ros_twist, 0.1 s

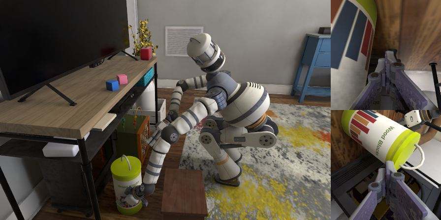R 481 264 332, 37 78 -50, -27 61 75, 0. L 521 571 143, 70 0 -71, -8 99 -8, 0. Camera 39 1196 1046, 31 -85 -43, -94 -34 0

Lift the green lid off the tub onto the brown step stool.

right_twist: {linear: {x: 0.000, y: 0.000, z: 0.000}, angular: {x: 0.00, y: 0.00, z: 0.00}}
right_gripper: {position: 0.000}
left_twist: {linear: {x: 0.015, y: -0.061, z: -0.086}, angular: {x: 0.04, y: 0.00, z: -0.09}}
left_gripper: {position: 0.001}
